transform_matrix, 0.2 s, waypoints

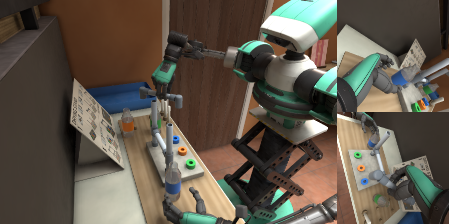R 527 -157 268, -6 -22 -97, 78 59 -19, 17, tips 15 32 124, 23 64 125, 6 64 125, -10 43 56, -22 41 51. L 612 179 90, -3 -100 -8, -100 4 0, 68, tips 15 -5 124, 21 -88 125, 3 -88 125, -13 -88 122, -27 -91 109. Camera 811 553 639, -33 -79 -51, -92 38 1
right matrix: -0.619 0.783 -0.062 0.527 0.774 0.593 -0.222 -0.157 -0.137 -0.186 -0.973 0.268; gripper: 0.017; thumb: 0.015 0.032 0.124; index: 0.023 0.064 0.125; middle: 0.006 0.064 0.125; ring: -0.010 0.043 0.056; little: -0.022 0.041 0.051
left matrix: -0.005 -0.999 -0.035 0.612 -0.080 0.035 -0.996 0.179 0.997 -0.003 -0.080 0.090; gripper: 0.068; thumb: 0.015 -0.005 0.124; index: 0.021 -0.088 0.125; middle: 0.003 -0.088 0.125; ring: -0.013 -0.088 0.122; little: -0.027 -0.091 0.109

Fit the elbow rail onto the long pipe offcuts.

right matrix: -0.473 0.877 -0.088 0.544 0.869 0.448 -0.210 -0.122 -0.144 -0.176 -0.974 0.284; gripper: 0.002; thumb: 0.016 0.044 0.121; index: 0.022 0.058 0.123; middle: 0.006 0.058 0.123; ring: -0.010 0.043 0.055; little: -0.021 0.041 0.051
left matrix: -0.005 -0.999 -0.035 0.613 -0.080 0.035 -0.996 0.179 0.997 -0.003 -0.080 0.090; gripper: 0.069; thumb: 0.015 -0.004 0.124; index: 0.021 -0.089 0.125; middle: 0.004 -0.088 0.125; ring: -0.013 -0.089 0.122; little: -0.027 -0.090 0.108
